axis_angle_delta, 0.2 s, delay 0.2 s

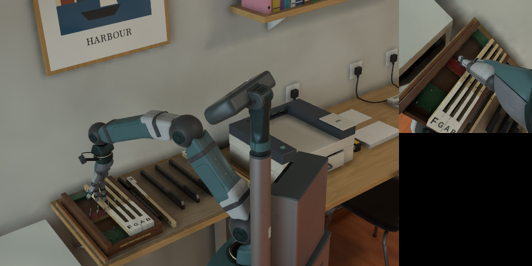R 579 20 117, -54 28 -79, 70 -37 -61, 37, tips 69 88 86, 33 136 104, 4 145 111. Base. Camera -566 1290 1233, 46 -76 -47, -87 -49 -5

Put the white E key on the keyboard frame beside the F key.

position: -2.6 -3.8 2.4; rotation: 0.01 -0.04 1.00 21.4; gripper: 2.2; thumb: -0.4 0.3 -0.1; index: -0.2 -1.3 1.0; middle: 0.2 -1.5 1.1
base: 0.0 0.0 0.0
